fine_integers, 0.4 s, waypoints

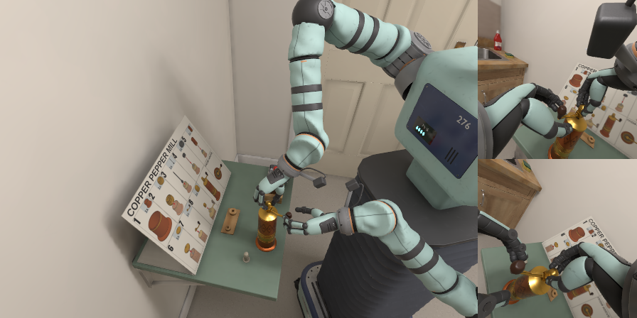R 445 -44 1057, 0 1 -100, 100 6 0, 11, tips 13 28 104, 21 51 105, 5 51 105. L 396 9 1061, 44 -77 -47, -87 -50 0, 33, tips 13 -17 105, 20 -62 105, 5 -62 105. Base. Camera 595 397 1686, -12 -70 -70, -98 20 -3
44480,-4379,105691,-21509,-22803,-147,1070,1269,2802,10443,2065,5140,10511,476,5123,10550,39563,871,106135,20076,-11625,12102,3255,1268,-1683,10458,2020,-6181,10535,519,-6213,10526,0,0,0

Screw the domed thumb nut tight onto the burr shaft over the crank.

44457,-4236,105699,-26040,-17491,-51,0,1429,4144,10000,1927,4502,10314,464,4402,10262,39540,847,106157,20124,-11591,12015,3230,1277,-1689,10461,1978,-6151,10568,519,-6267,10446,52,-2,1
